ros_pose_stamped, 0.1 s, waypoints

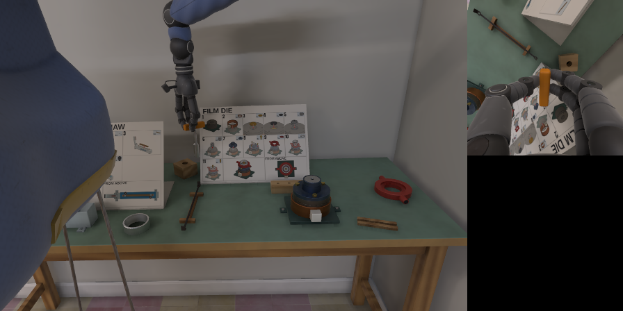R 781 -106 1062, -1 -1 -100, 77 64 -1, 14, tips 0 -19 176, 15 16 178, -15 17 177. Base. Camera -254 -434 1410, 90 15 -41, 15 -99 -4
pose: {position: {x: 0.7815, y: -0.1062, z: 1.0616}, orientation: {x: -0.425, y: -0.905, z: 0.006, w: 0.004}}
gripper: {position: 0.0137}
thumb: {thumb_x: 0.0000, thumb_y: -0.0194, thumb_z: 0.1760}
index: {index_x: 0.0152, index_y: 0.0164, index_z: 0.1775}
middle: {middle_x: -0.0152, middle_y: 0.0171, middle_z: 0.1773}
base: {forward: 0.0000, left: 0.0000, turn_left: 0.000}

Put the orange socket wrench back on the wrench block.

pose: {position: {x: 0.8432, y: -0.0463, z: 1.0316}, orientation: {x: -0.361, y: -0.933, z: 0.003, w: 0.001}}
gripper: {position: 0.0000}
thumb: {thumb_x: 0.0000, thumb_y: 0.0040, thumb_z: 0.1654}
index: {index_x: 0.0152, index_y: -0.0019, index_z: 0.1703}
middle: {middle_x: -0.0152, middle_y: -0.0027, middle_z: 0.1687}
